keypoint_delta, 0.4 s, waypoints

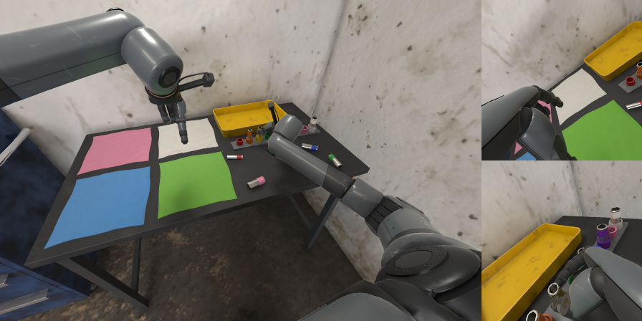R 90 450 674, -66 60 46, 68 21 70, 5, tips 16 30 123, 25 59 125, 6 45 63, -14 43 56. L -168 286 447, 0 100 0, 38 0 -92, 71, tips 17 13 122, 29 -105 124, 6 -44 75, -13 -40 67. Base. Camera 1311, 0 68 74, 100 0 0

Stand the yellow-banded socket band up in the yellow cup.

R500500500497499497503501503t500499500i500501500m500500500r500499500 L500500500502500495498500503t500500500i500500500m500500500r500501500
